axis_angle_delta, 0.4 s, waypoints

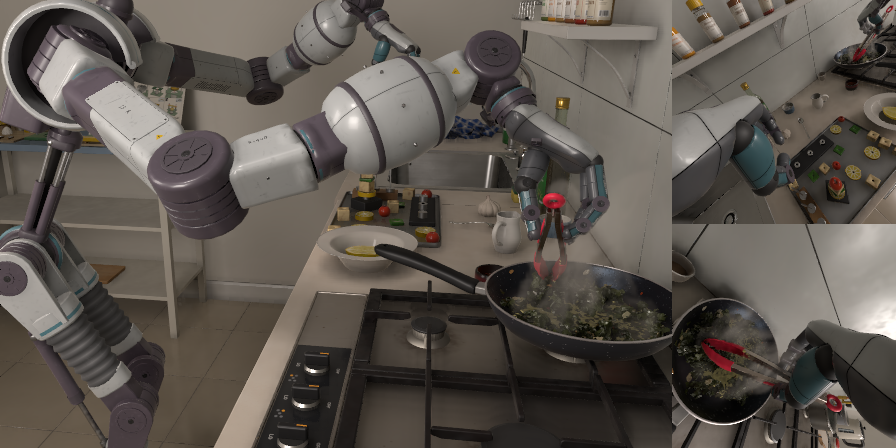R 778 -692 196, -21 -43 -87, 89 -45 1, 22, tips 24 32 153, 30 76 154, 7 74 152. L 740 103 294, -9 -14 -99, -82 57 -1, 7, tips 24 -38 133, 26 -78 135, 9 -54 93. Base. Camera 355 -1470 480, 14 94 -32, 99 -15 0

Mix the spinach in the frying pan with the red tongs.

right position: -0.3 0.7 -0.2; gripper: 0.7; thumb: 0.0 3.5 -1.2; index: -0.1 -1.9 -0.7; middle: 0.0 -1.3 -0.7
left position: 0.0 -0.1 -0.1; gripper: 0.7; thumb: 0.0 0.0 0.0; index: 0.0 0.1 0.0; middle: 0.0 0.0 0.0
base: 0.1 0.0 0.0
